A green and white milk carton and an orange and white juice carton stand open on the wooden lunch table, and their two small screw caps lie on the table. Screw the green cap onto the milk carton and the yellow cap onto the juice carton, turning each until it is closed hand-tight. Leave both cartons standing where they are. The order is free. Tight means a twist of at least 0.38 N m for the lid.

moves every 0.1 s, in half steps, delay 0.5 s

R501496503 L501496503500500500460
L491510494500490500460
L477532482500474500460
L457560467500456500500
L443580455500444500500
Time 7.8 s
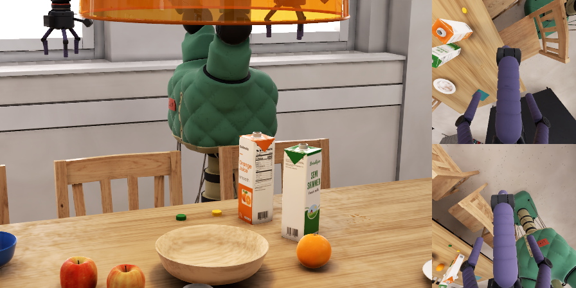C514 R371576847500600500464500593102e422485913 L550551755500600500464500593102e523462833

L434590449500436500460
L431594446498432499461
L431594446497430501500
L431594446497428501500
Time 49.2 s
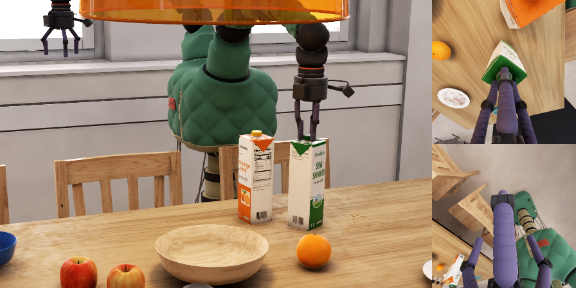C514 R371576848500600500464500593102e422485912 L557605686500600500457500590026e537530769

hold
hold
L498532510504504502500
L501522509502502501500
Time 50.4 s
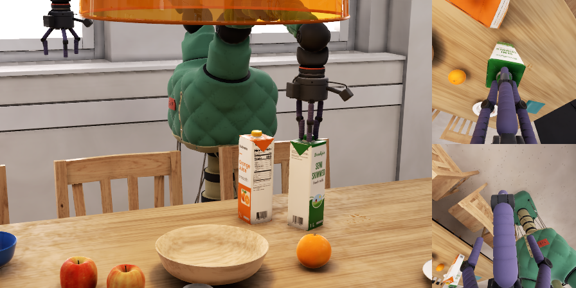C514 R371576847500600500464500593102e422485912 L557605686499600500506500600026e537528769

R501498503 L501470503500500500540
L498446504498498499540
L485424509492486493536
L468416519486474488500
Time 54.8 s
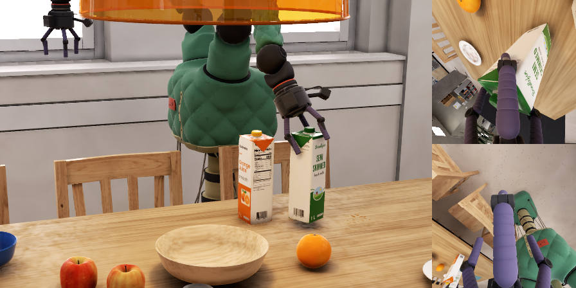C514 R371576847500600500464500593102e422485913 L560610683542582461440557555078e528513781

L495490487500498500500
L489490468
L482490439500496500500
L477494419499494502500
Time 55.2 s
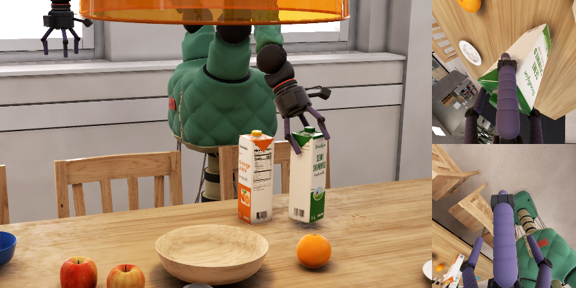C514 R371576847500600500464500593102e422485913 L560610683542582461440557555078e528513781

L475502412
L475512418497496501500
L483522446
L491524475498498499523
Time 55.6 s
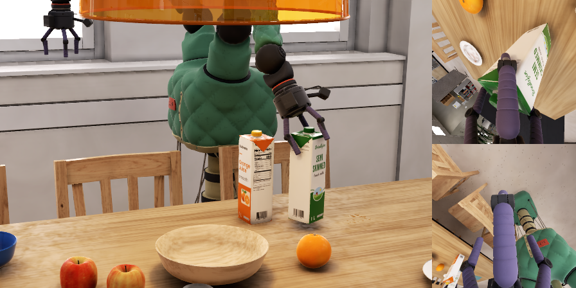C514 R371576847500600500464500593102e422485913 L559610680543582462439557555078e527514779

L498514495
hold
L500498504
hold
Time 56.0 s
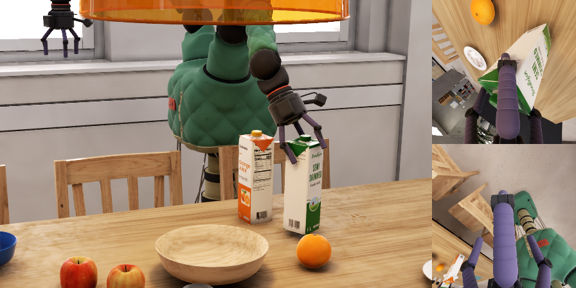C514 R371576847500600500464500593102e422485913 L555613665544582464437557553078e525527770

hold
hold
hold
hold
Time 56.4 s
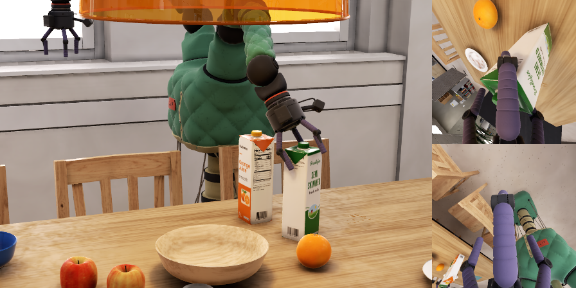C514 R371576847500600500464500593102e422484913 L554614662544582463437558552092e523534767

hold
hold
hold
L490476513
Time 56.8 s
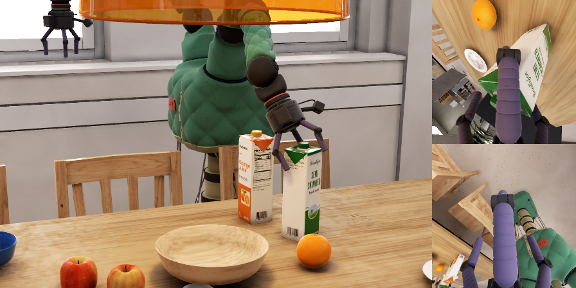C514 R371576847500600500464500593102e422485913 L554616662544582464437557552101e523535767

L478454523
L464422535
L455406546
L456406566
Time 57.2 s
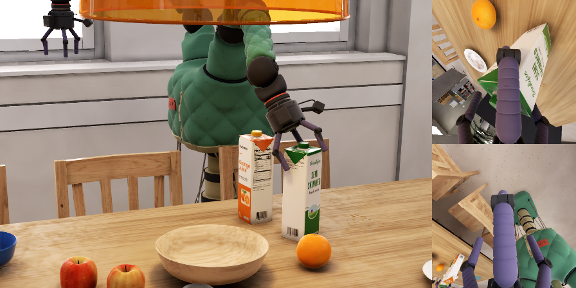C514 R371576847500600500464500593102e422485913 L554616662544582464437557552101e523535767

L460416587
L470434605
L478448612
L485462600
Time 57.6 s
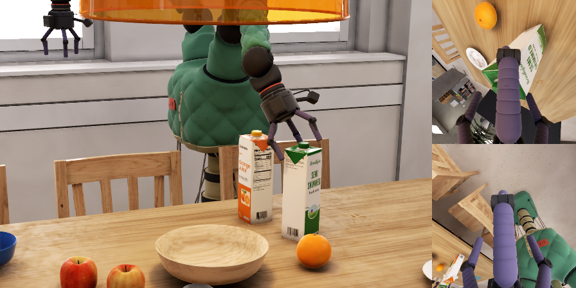C514 R371576847500600500464500593102e422485913 L550608666544582463437557552101e522527769

L489472580
L495482550
hold
hold
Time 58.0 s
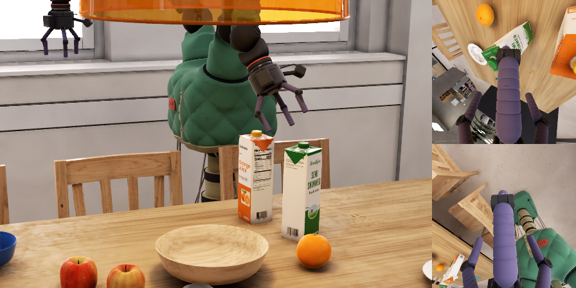C514 R371576847500600500464500593102e422485913 L544595680544582463437558552101e520508780

hold
hold
hold
hold
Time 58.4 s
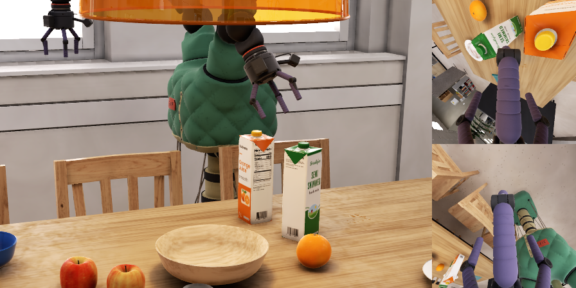C514 R371576847500600500464500593102e422485913 L542591692544582463437557552101e521497791

hold
hold
hold
hold
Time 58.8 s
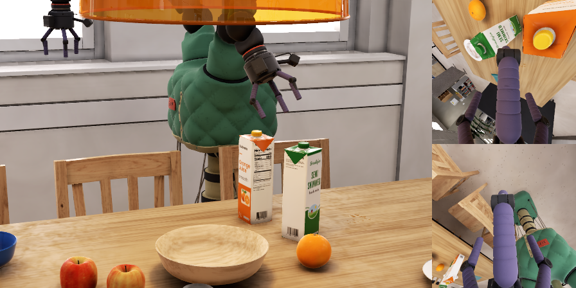C514 R371576847500600500464500593102e422485913 L542591693544582464437557552101e521497791

hold
hold
hold
hold
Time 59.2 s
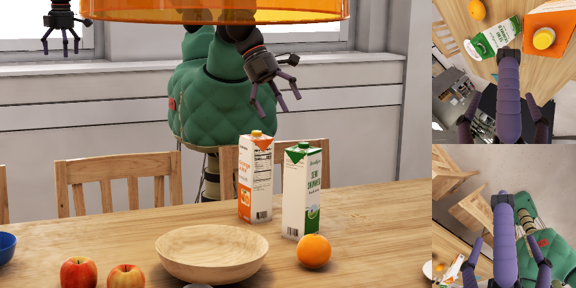C514 R371576847500600500464500593102e422485913 L542591693544582464437557552101e521497791

hold
hold
hold
hold
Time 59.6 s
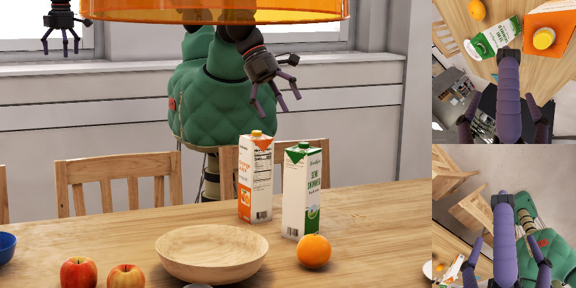C514 R371576847500600500464500593102e422485913 L542591693544582464437557552101e521497791

done
